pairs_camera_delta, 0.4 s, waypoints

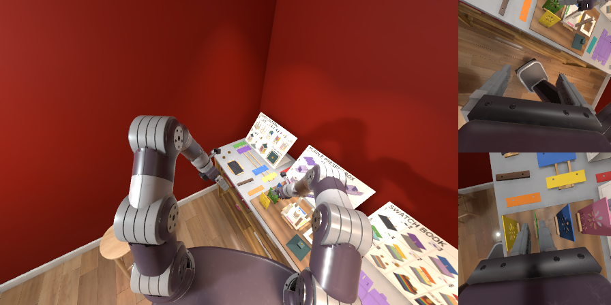R 285 238 939, -26 27 92, 87 -35 35, 20. L -47 144 739, 42 66 63, 60 32 -73, 94. Base. Camera 969, 0 -71 -71

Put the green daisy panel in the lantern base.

R: position x=+0 y=+12 z=+12 rotation rx=+0.2 ry=+0.2 rz=+0.0 | L: position x=+0 y=+0 z=+0 | base forward=+0 left=+0 turn_left=+0.0
